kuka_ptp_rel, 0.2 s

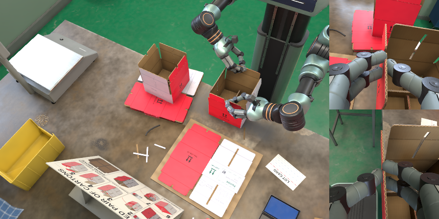R joints -42 -3 136 50 -90 -4, 213 -47 186, 8 79 -61, 99 0 13, 0, tips 0 -7 144, 12 6 146, -12 5 145. L joints -5 -8 103 57 -98 13, 379 -11 185, -5 -90 -44, -99 -1 12, 0, tips 0 7 144, 12 -5 146, -12 -7 145. Torso joints 893. Base. Camera 943 203 1151, -37 -36 -85, -55 83 -12

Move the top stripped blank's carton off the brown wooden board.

R: PTP_REL {A1 0.12, A2 0.00, A3 -1.17, A4 0.02, A5 0.44, A6 -0.03}
L: PTP_REL {A1 -1.23, A2 0.01, A3 0.12, A4 -0.11, A5 0.68, A6 -1.63}
